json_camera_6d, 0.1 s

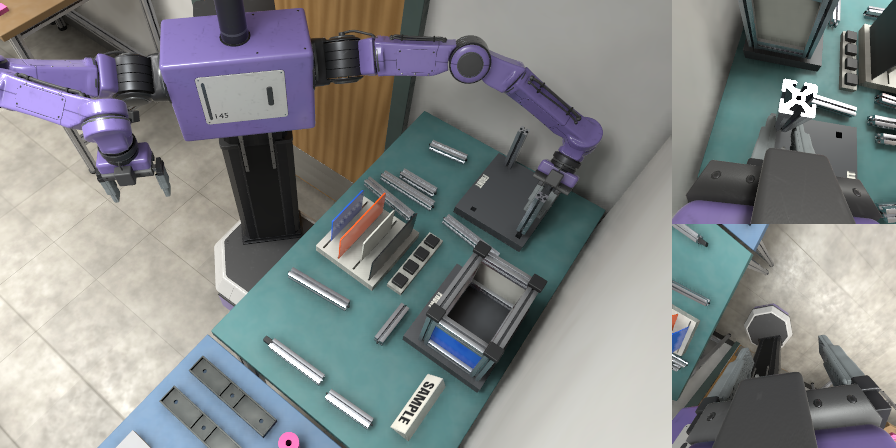R -407 -69 1100, -1 54 84, -99 12 -9, 94. L 506 -36 1341, -41 83 37, -78 -53 32, 24. Base. Camera 1239, 1 -54 -84
{"right": {"position": [-0.407, -0.069, 1.100], "rotation": [0.154, 0.834, -0.529, -0.988, 0.125, -0.091], "gripper": 0.094}, "left": {"position": [0.506, -0.036, 1.341], "rotation": [-0.467, 0.158, -0.870, -0.783, -0.530, 0.325], "gripper": 0.024}, "base": [0.000, 0.000, 0.000]}

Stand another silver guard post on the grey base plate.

{"right": {"position": [-0.408, -0.069, 1.100], "rotation": [0.154, 0.834, -0.529, -0.988, 0.125, -0.090], "gripper": 0.094}, "left": {"position": [0.505, -0.033, 1.342], "rotation": [-0.467, 0.157, -0.870, -0.783, -0.530, 0.325], "gripper": 0.014}, "base": [0.000, 0.000, 0.000]}
